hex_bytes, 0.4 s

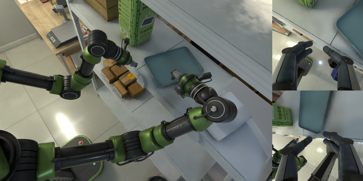R 203 546 351, -10 80 60, 57 54 -62, 28, tips 0 -23 145, 12 22 147, -12 22 147. L -3 628 513, 21 87 45, 91 -1 -41, 27, tips 0 23 145, 12 -21 147, -12 -21 147. Camera 1288, 6 87 49, 100 -7 0

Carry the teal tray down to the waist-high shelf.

A95AAD98460571B90AC6C8008008008008008008008008008F1C68810865633598C78800800800800800800800800800
